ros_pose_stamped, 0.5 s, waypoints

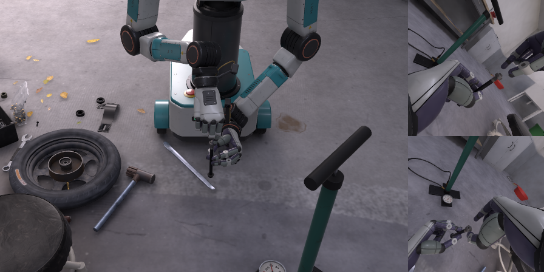R 446 -35 358, 0 0 -100, 99 13 0, 14, tips 15 24 121, 15 70 123, 6 36 87, -9 32 78, -18 32 70. L 441 -31 268, 64 -76 -1, -76 -64 0, 5, tips 15 -37 122, 24 -58 122, 6 -58 123, -8 -29 64, -17 -31 57. Camera 1444 -140 1216, -76 6 -65, 5 100 4
right_pose: {position: {x: 0.4457, y: -0.0353, z: 0.3583}, orientation: {x: 0.658, y: 0.753, z: 0.000, w: 0.000}}
right_gripper: {position: 0.0139}
right_thumb: {thumb_x: 0.0147, thumb_y: 0.0241, thumb_z: 0.1215}
right_index: {index_x: 0.0152, index_y: 0.0703, index_z: 0.1230}
right_middle: {middle_x: 0.0064, middle_y: 0.0358, middle_z: 0.0868}
right_ring: {ring_x: -0.0086, ring_y: 0.0316, ring_z: 0.0784}
right_little: {little_x: -0.0183, little_y: 0.0322, little_z: 0.0703}
left_pose: {position: {x: 0.4412, y: -0.0307, z: 0.2677}, orientation: {x: 0.644, y: -0.298, z: 0.639, w: 0.298}}
left_gripper: {position: 0.0054}
left_thumb: {thumb_x: 0.0147, thumb_y: -0.0373, thumb_z: 0.1215}
left_index: {index_x: 0.0235, index_y: -0.0575, index_z: 0.1219}
left_middle: {middle_x: 0.0059, middle_y: -0.0579, middle_z: 0.1226}
left_ring: {ring_x: -0.0077, ring_y: -0.0289, ring_z: 0.0641}
left_little: {little_x: -0.0170, little_y: -0.0312, little_z: 0.0568}

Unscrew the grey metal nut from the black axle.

right_pose: {position: {x: 0.4456, y: -0.0368, z: 0.3336}, orientation: {x: 0.609, y: 0.793, z: 0.000, w: -0.004}}
right_thumb: {thumb_x: 0.0153, thumb_y: 0.0240, thumb_z: 0.1215}
right_index: {index_x: 0.0152, index_y: 0.0705, index_z: 0.1230}
right_ring: {ring_x: -0.0086, ring_y: 0.0315, ring_z: 0.0781}
right_little: {little_x: -0.0179, little_y: 0.0320, little_z: 0.0701}
left_pose: {position: {x: 0.4411, y: -0.0309, z: 0.2678}, orientation: {x: 0.643, y: -0.298, z: 0.639, w: 0.298}}
left_gripper: {position: 0.0000}
left_thumb: {thumb_x: 0.0160, thumb_y: -0.0492, thumb_z: 0.1167}
left_index: {index_x: 0.0230, index_y: -0.0534, index_z: 0.1206}
left_middle: {middle_x: 0.0056, middle_y: -0.0524, middle_z: 0.1203}
left_ring: {ring_x: -0.0080, ring_y: -0.0294, ring_z: 0.0628}
left_little: {little_x: -0.0162, little_y: -0.0312, little_z: 0.0572}
